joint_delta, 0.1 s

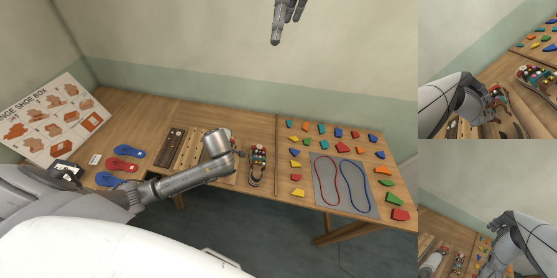R joints 111 35 -60 90 -102 102 -104, 545 69 623, 0 0 -100, 100 0 0, 104, tips 9 -10 133, 25 112 135, 7 113 135, -11 113 131. L joints 13 20 -40 115 -10 -88 55, 554 154 132, 7 3 -100, -98 -17 -7, 13, tips 16 -36 134, 26 -66 136, 7 -65 136, -11 -47 60. Torso joints 882. Base. Head 24 52. Camera 124 32 762, 56 25 -79, 41 -91 0

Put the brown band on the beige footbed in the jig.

R500500500499500500499500 L501505495495502507508487t502484495i499507497m499508496r500501500 B500500500
